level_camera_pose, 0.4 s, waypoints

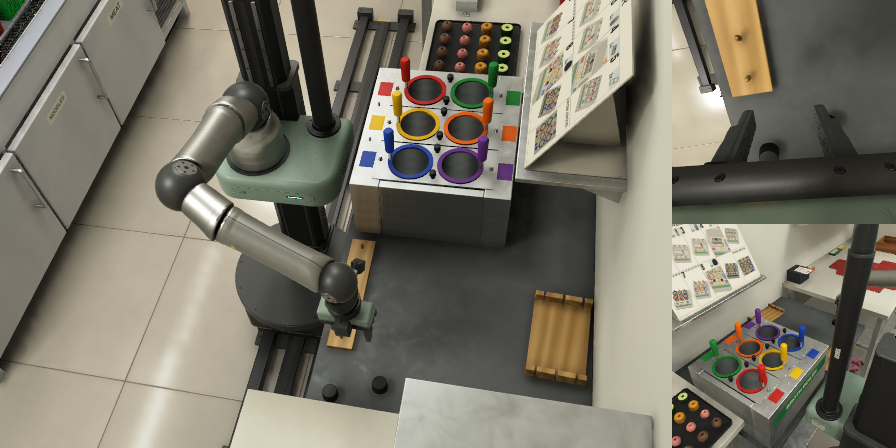R -114 1397 750, 5 100 5, 96 -3 -28, 57. Base. Camera 1501, -9 80 60, 99 11 0
R471849438505600505596497472057 B500500500

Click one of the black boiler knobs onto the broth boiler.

R456862414500600500598500478057
